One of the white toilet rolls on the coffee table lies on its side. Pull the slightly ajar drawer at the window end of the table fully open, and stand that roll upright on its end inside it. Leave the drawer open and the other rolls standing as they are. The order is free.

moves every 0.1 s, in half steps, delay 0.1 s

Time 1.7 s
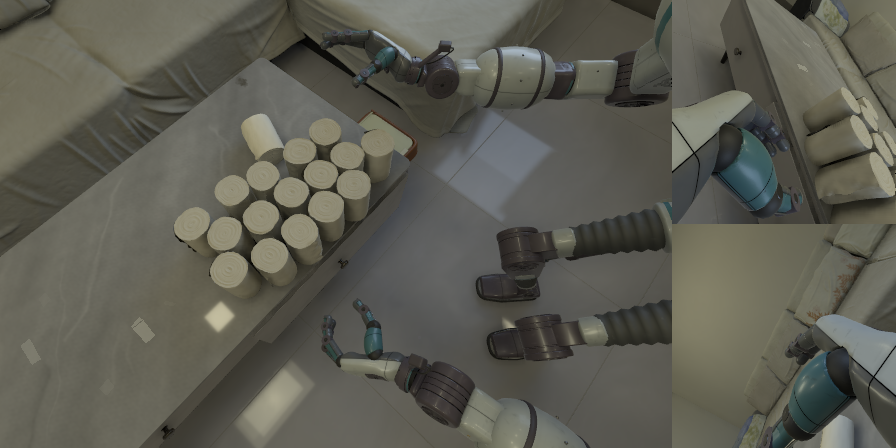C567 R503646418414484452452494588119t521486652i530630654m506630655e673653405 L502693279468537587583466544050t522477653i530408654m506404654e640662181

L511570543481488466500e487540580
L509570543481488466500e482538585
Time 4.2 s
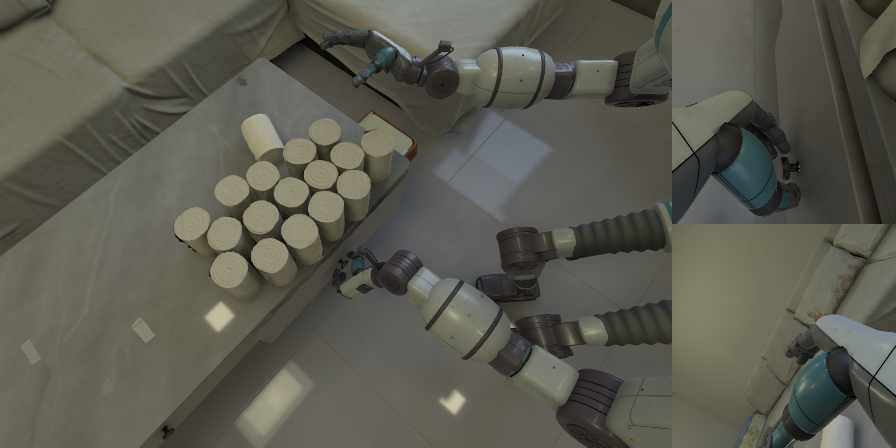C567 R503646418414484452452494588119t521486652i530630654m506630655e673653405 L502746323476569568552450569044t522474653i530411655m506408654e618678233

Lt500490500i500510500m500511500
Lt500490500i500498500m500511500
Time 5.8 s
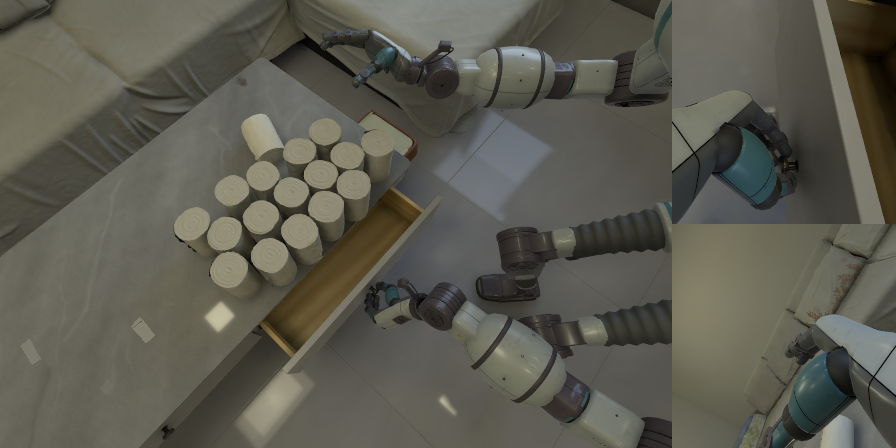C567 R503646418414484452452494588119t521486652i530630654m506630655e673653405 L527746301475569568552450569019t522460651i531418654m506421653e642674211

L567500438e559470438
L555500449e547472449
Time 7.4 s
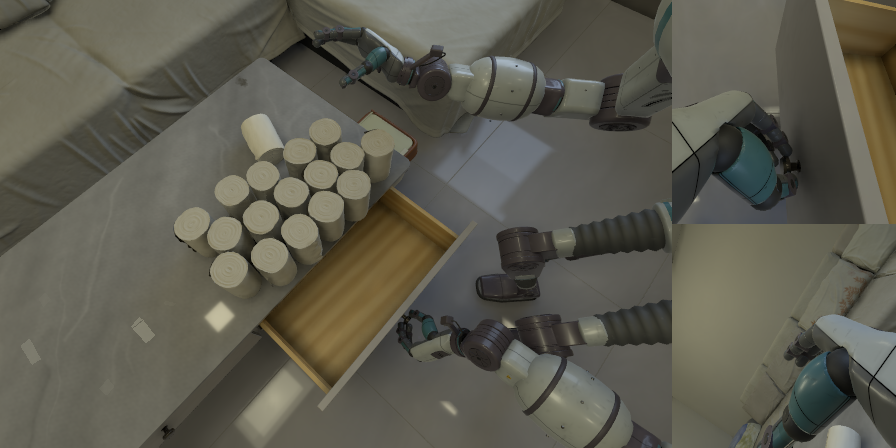C567 R497643415411488457459484590113t521491653i530624655m506625654e667662394 L547746282475569568552450569023t523462652i531416655m506421653e659664192

R473484484533518500500t500501500i500499500 Li500500499m500498500
R478488485535518500500m500498500 Lt500504500i500496500m500495500
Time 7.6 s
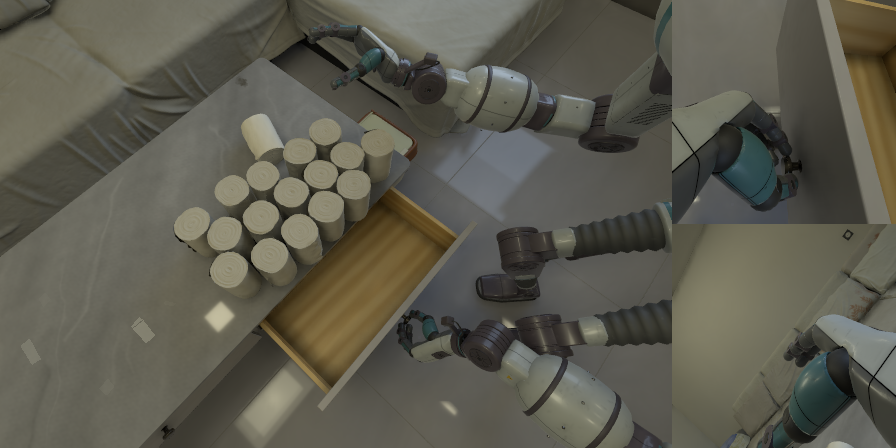C567 R494641413408493462465473590109t521495654i530623655m506625654e661668384 L547746282476569568552450569024t523462651i531415654m506420653e660664192

R478490487535518500500 Lt499512501i499491500m500490501
R480492486534518498500 Lt498517502i499488500m500487501
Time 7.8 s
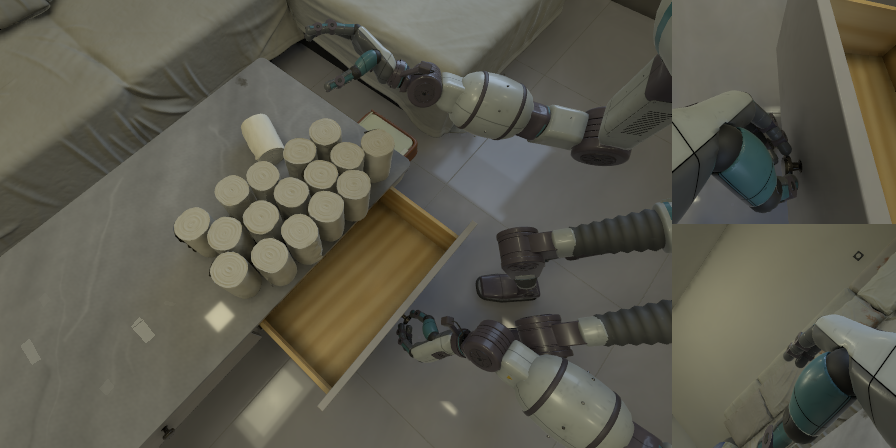C567 R491640412406498467470462587110t522493653i530623655m506624654e657671378 L547746282476569568552450569029t523465651i531413654m506417653e660664192

R481492488534516496500 L502498500t499515501i499489500m500487501
R481492488535516493500 L510486489t499509501i500494500m500492501
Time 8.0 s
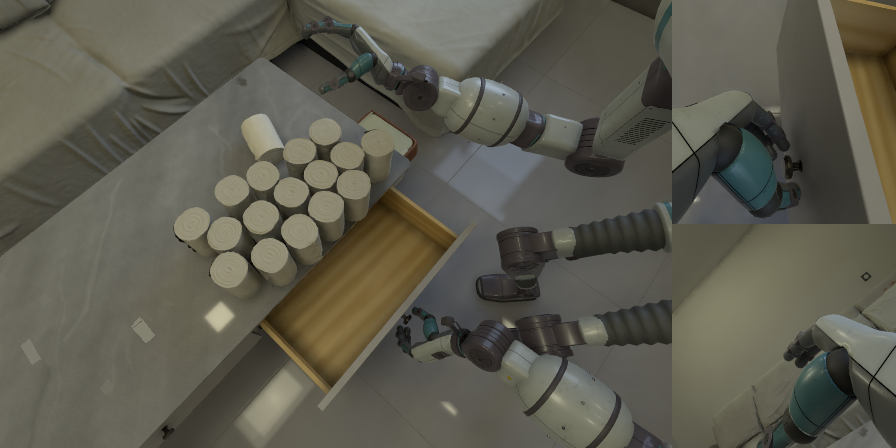C567 R489640411404503473475451584110t522493653i530623655m506624654e653673372 L547746282476569568552450569050t522476653i530405654m506408654e660664192

R478492487535516493500 L519474477i500499500
R478492485535514493500 L525458459
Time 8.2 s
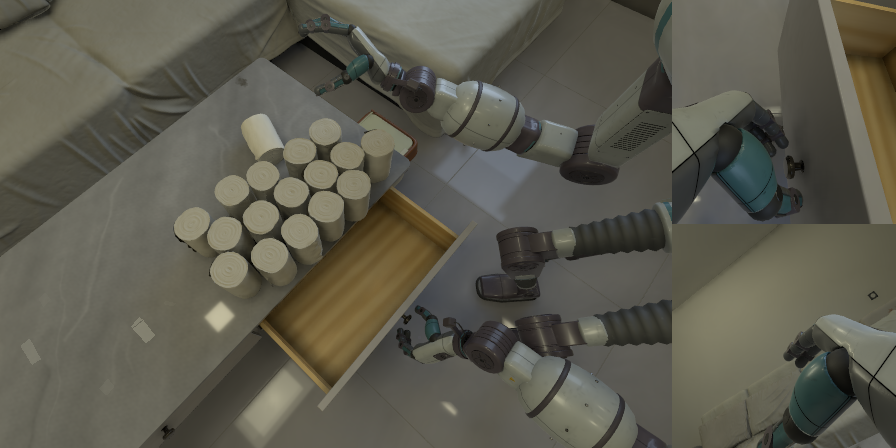C567 R487639410403509479478442578110t522493653i530623655m506624654e650675367 L549744280476569568552450569060t521482653i530401654m506402654e660664191

R478496485535512491500 L526446446e521458437
R478496487534512489500 L519440434e514448422
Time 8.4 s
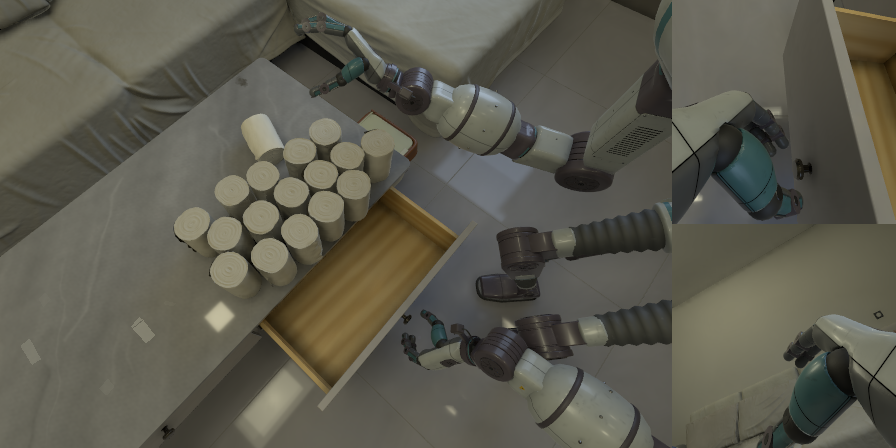C567 R484639409402514485480433571110t522493653i530623655m506624654e647676364 L551740276475569568552450570060t521483653i530402654m506402654e663661187

R478498487536512489500 L513440429e509444421
R478498485536512487500 L507444428e506444426
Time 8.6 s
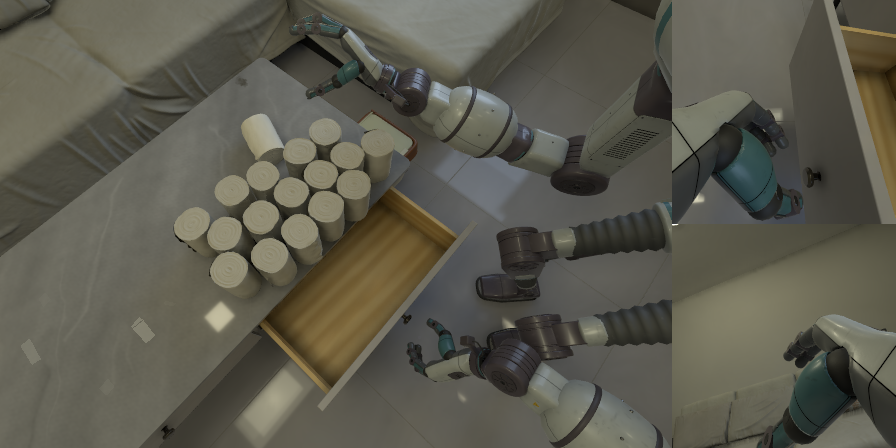C567 R482639408402519492480425563110t522493653i530623655m506624654e644677362 L553733269475569568552450569060t521483653i530402654m506402654e665656180

R478502485533510485500 L505452437e502448434
R478502485533508484500 L501464452e498460449
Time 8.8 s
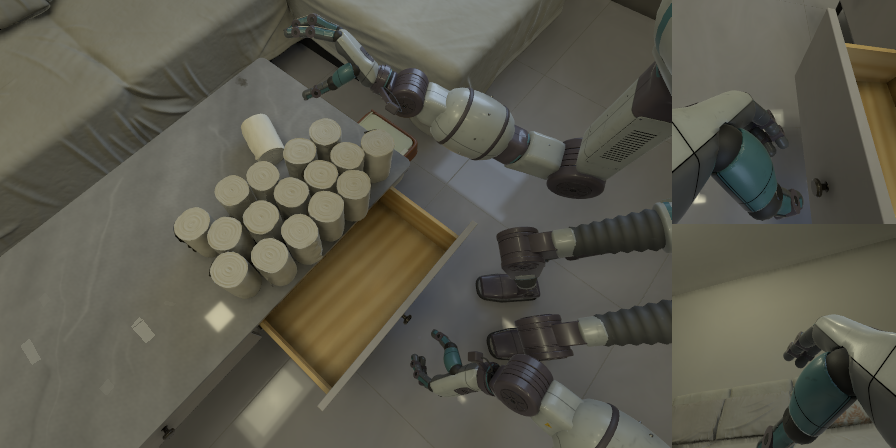C567 R480639407403524499479418554110t522493653i530623655m506624654e641677360 L554728262475569568552450569060t521483653i530402654m506402654e666650172

R476504487533508484500 L501476469e496472466
R476504487533508482500 L498488484
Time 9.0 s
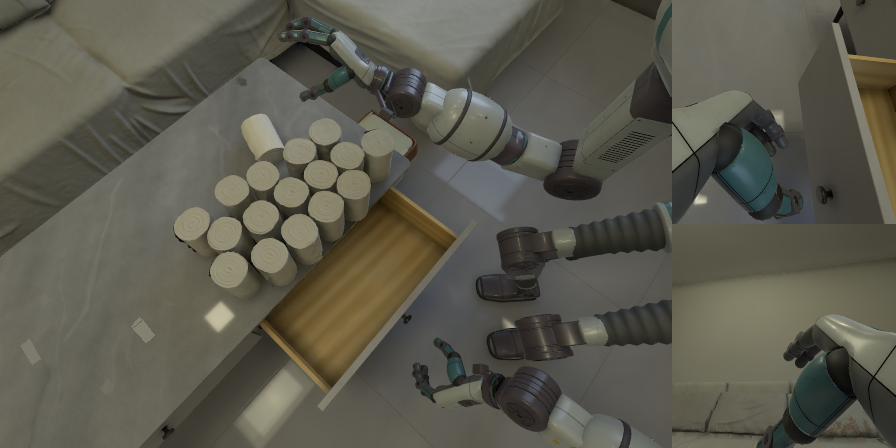C567 R478639405405530505475414544110t522493653i530623655m506624654e639678359 L554724257476569568552450569060t521483653i530402654m506402654e665645166

R476506485532506480500
R476506485533506477500
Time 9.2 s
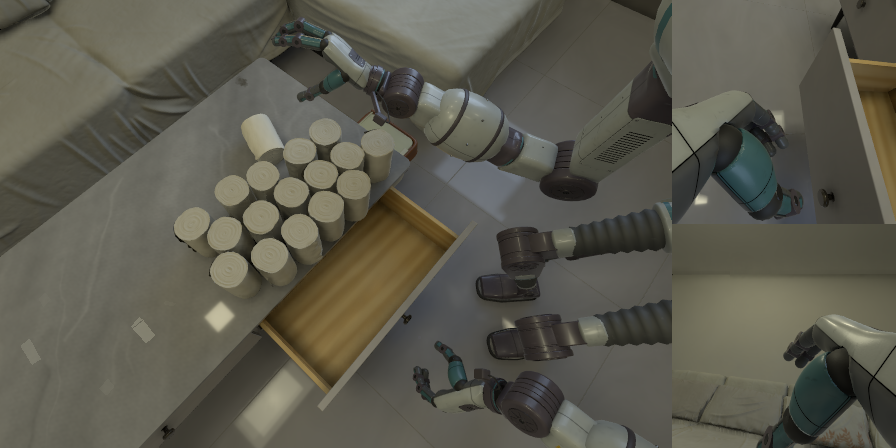C567 R475640404407535511470411535110t522493653i530623655m506624654e637678359 L554723256476569568552450569060t521483653i530402654m506402654e665643164

R476508487532504478500
R476510485531502476500
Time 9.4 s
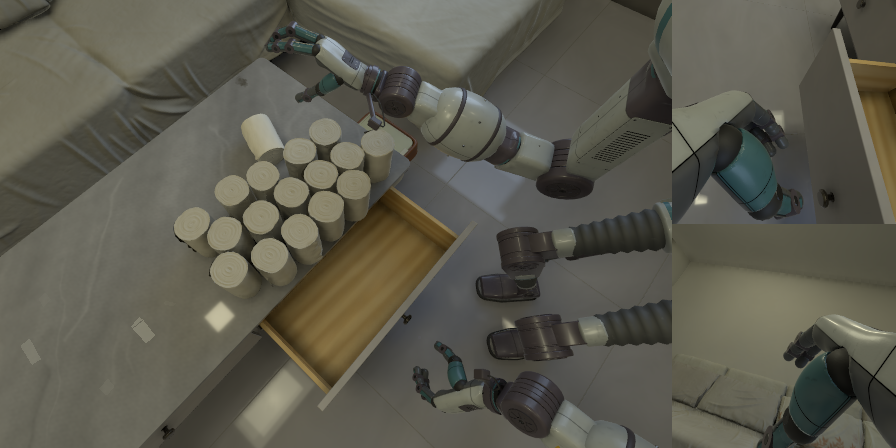C567 R473641403411541518464410525110t522493653i530623655m506624654e635678360 L554723256476569568552450569060t521483653i530402654m506402654e665643164

R478510487529502474500
R478512487528502472500
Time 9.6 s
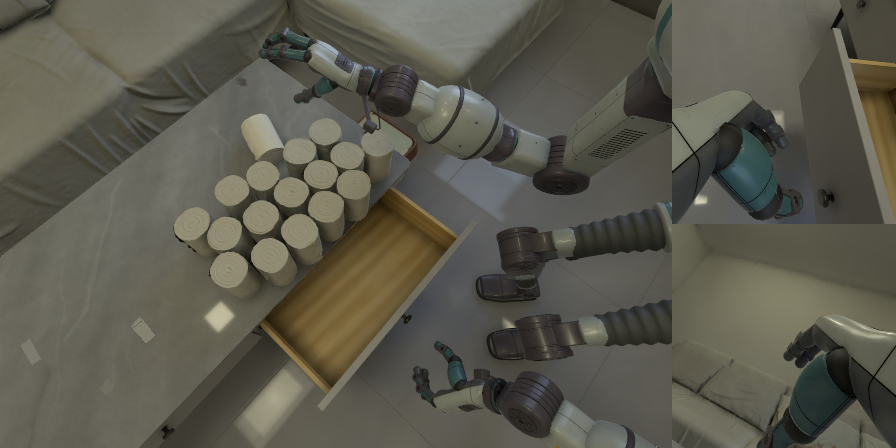C567 R470643402415546523456411515110t522493653i530623655m506624654e633678363 L554724256476569568552450569060t521483653i530402654m506402654e665643164

R476512487528500472500
R476514487526498471500
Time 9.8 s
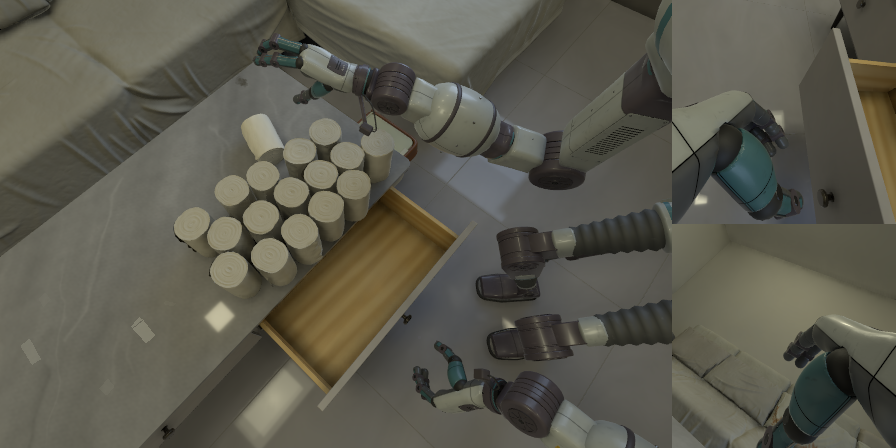C567 R468644401420552529448415507110t522493653i530623655m506624654e631678366 L554724256476569568552450569060t521483653i530402654m506402654e665644164

R476516487523498469500
R476518487523496468500
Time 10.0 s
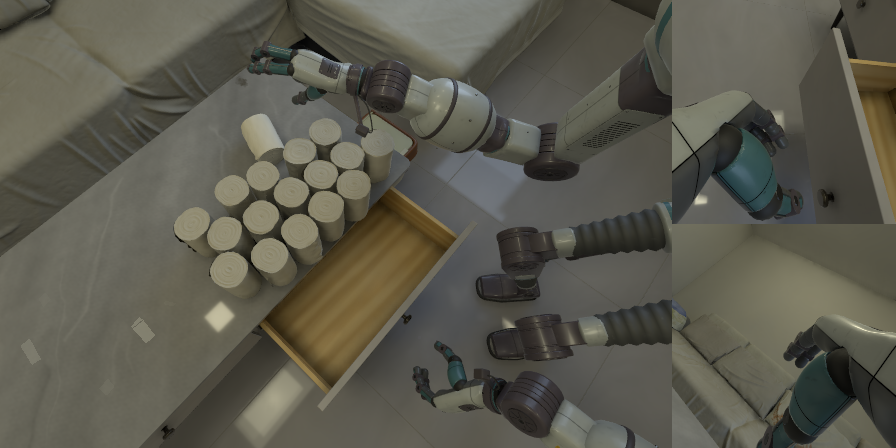C567 R466646400425557533439421499110t522493653i530623655m506624654e629677371 L554724256476569568552450569060t521483653i530402654m506402654e665644164

R476518487520496466500
R477520489518494465500
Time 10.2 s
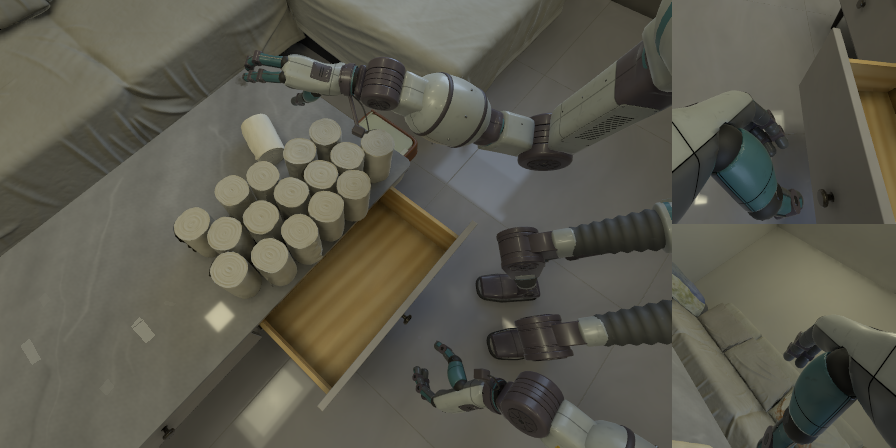C567 R464648399430561537433426494110t522493653i530623655m506623654e625675377 L554724256476569568552450569060t521483653i530402654m506402654e665644164

R479520489516492465500
R479520491514490464500
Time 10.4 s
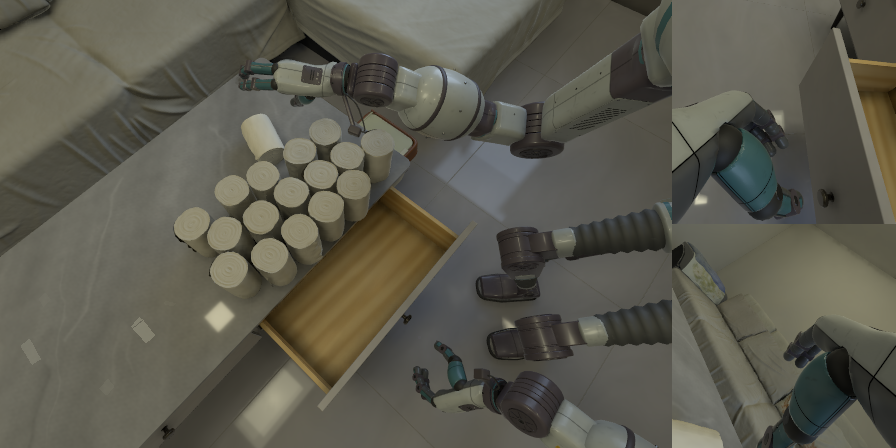C567 R462651398439568541422438486110t522493653i530623655m506623654e621673385 L554724256476569568552450569060t521483653i530402654m506402654e665644164

R477522491512490464500
R478524493509488463500
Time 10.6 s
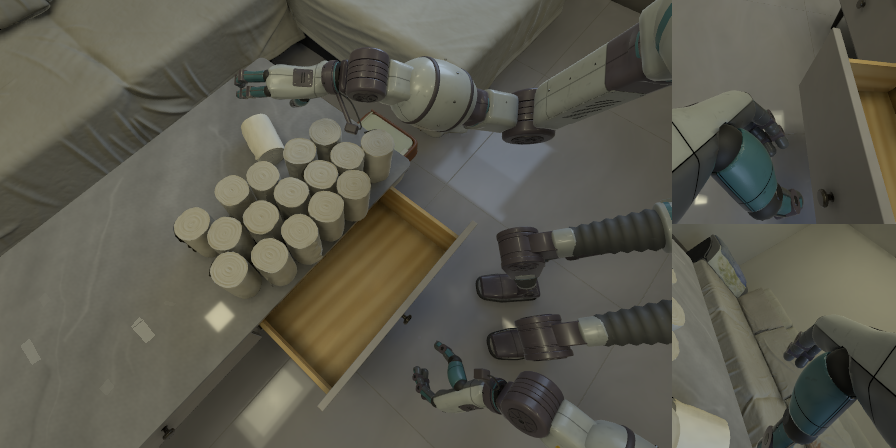C567 R460653397447573543416450481110t522493653i530623655m506623654e616670393 L554724256476569568552450569060t521483653i530402654m506402654e665644164

R478526493507488463500
R478524493503486464500
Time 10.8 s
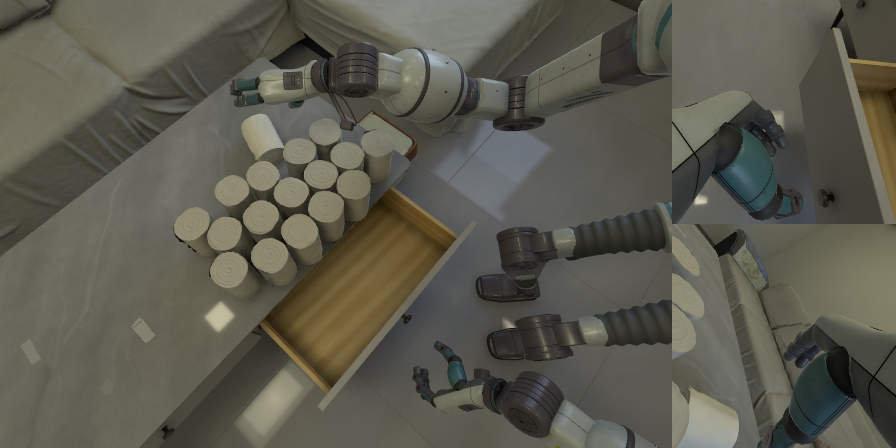C567 R458656396455578544411462475110t522493653i530623655m506623654e610666400 L554724256476569568552450569060t521483653i530402654m506402654e665644164

R478528493501484463500
R478530495497482464500
